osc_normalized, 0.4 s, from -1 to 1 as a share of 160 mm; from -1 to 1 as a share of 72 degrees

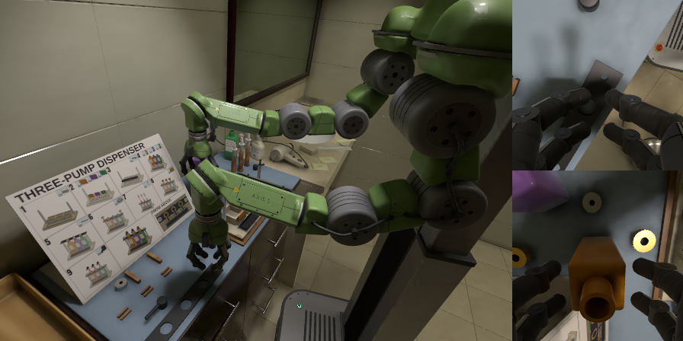R 616 -67 132, 0 0 -100, -97 26 0, 66, tips 18 -41 147, 18 40 147, -18 41 147, -18 -40 146. L 463 231 84, 0 -1 -100, -98 -19 0, 12, tips 18 14 146, 18 -14 147, -18 -14 146, -18 14 147. Base. Camera 287 656 650, 15 -84 -52, -97 -22 8

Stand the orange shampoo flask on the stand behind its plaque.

[-0.002, -0.007, -0.029, -0.002, -0.002, 0.000, -0.04, 0.000, 0.000, 0.000, 0.000, 0.000, 0.000, 0.000, 0.000, 0.000, 0.000, 0.000, 0.000, 0.000, 0.000, 0.000, 0.000, 0.000, 0.000, 0.80, 0.000, 0.000, 0.000, 0.000, 0.000, 0.000, 0.000, 0.000, 0.000, 0.000, 0.000, 0.000, 0.000, 0.000, 0.000]
